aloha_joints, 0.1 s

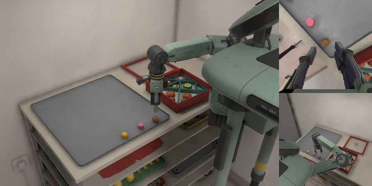R joints 59 108 -72 133 -65 90 24, 539 73 98, 0 0 -100, 80 -60 0, 46. Torso joints 586. Base. Camera -276 750 868, 67 -49 -55, -59 -81 -1
[1.026, 1.888, -1.248, 2.328, -1.126, 1.574, 0.425, 0.39, 0.586, 0.000, 0.000, 0.000]

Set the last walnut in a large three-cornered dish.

[1.027, 1.867, -1.287, 2.352, -1.167, 1.555, 0.408, 0.39, 0.586, 0.000, 0.000, 0.000]
